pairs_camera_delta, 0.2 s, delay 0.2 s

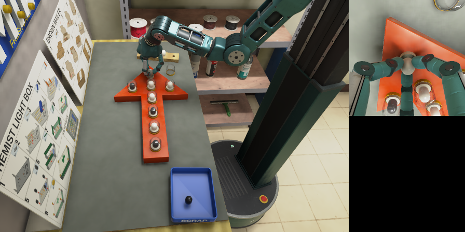R -104 -191 1055, -7 65 76, 65 61 -46, 14, tips 0 -14 152, 15 8 151, -13 8 151. Base. Camera 751, 6 -65 -76

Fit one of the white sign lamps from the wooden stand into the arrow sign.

position x=-1 y=+10 z=+12 rotation rx=-0.2 ry=+0.5 rz=-0.5 grip=-1 thumb thumb_x=+0 thumb_y=+23 thumb_z=-14 index index_x=-30 index_y=-17 index_z=-21 middle middle_x=+29 middle_y=-17 middle_z=-22 | base forward=+0 left=+0 turn_left=+0.0
